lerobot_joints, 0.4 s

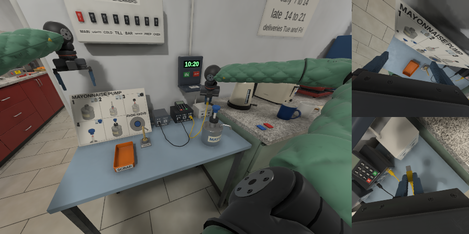R joints 29 111 -28 119 -93 78 -105, 551 -695 184, 21 -28 -94, -80 -60 0, 14. L joints 102 11 -76 67 -85 109 -122, 882 -73 335, 0 0 -100, 0 -100 0, 110. Torso joints 510. Camera 130 -64 494, 66 -56 -50, -64 -77 0
{"right_j1.pos": 29.0, "right_j2.pos": 110.5, "right_j3.pos": -27.5, "right_j4.pos": 119.1, "right_j5.pos": -92.8, "right_j6.pos": 77.7, "right_j7.pos": -105.2, "right_grip.pos": 13, "left_j1.pos": 101.9, "left_j2.pos": 11.2, "left_j3.pos": -75.7, "left_j4.pos": 67.3, "left_j5.pos": -85.5, "left_j6.pos": 109.3, "left_j7.pos": -121.7, "left_grip.pos": 100, "t1.pos": 510.0}

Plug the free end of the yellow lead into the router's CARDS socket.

{"right_j1.pos": 32.7, "right_j2.pos": 111.6, "right_j3.pos": -42.0, "right_j4.pos": 113.6, "right_j5.pos": -91.7, "right_j6.pos": 60.9, "right_j7.pos": -132.8, "right_grip.pos": 0, "left_j1.pos": 101.9, "left_j2.pos": 11.2, "left_j3.pos": -75.8, "left_j4.pos": 67.2, "left_j5.pos": -85.5, "left_j6.pos": 109.3, "left_j7.pos": -121.7, "left_grip.pos": 100, "t1.pos": 510.0}
